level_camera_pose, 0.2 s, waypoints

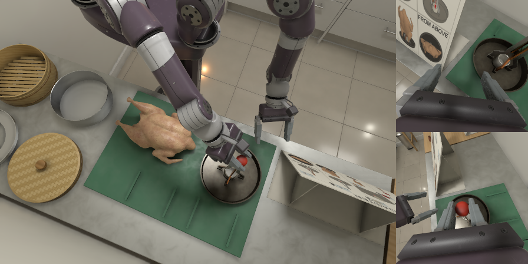R 139 657 145, 60 73 -31, -46 0 -89, 32. L 276 787 253, 6 71 -70, -100 0 -9, 94. Base. Camera 891, 2 94 33, 100 -2 0
R535664286560573469454500411032 L569697313506571430400500491094 B500500500

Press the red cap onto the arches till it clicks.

R535665286560573469454500411023
